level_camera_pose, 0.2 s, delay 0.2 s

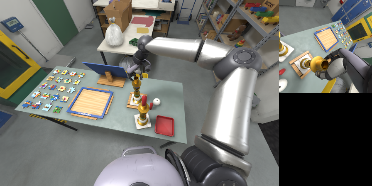R -18 416 369, 28 96 -1, -96 29 4, 25, tips 13 13 104, 13 66 105, 6 36 62, -8 34 55. Base. Head -5 57. Camera 680, 0 84 55, 100 0 0
R496604342528596499404529504025t500500500i500500500m500500500r500500500 B500500500 E500500

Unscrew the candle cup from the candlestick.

R496604342511596475461527588026t501501500r499500500 E501499
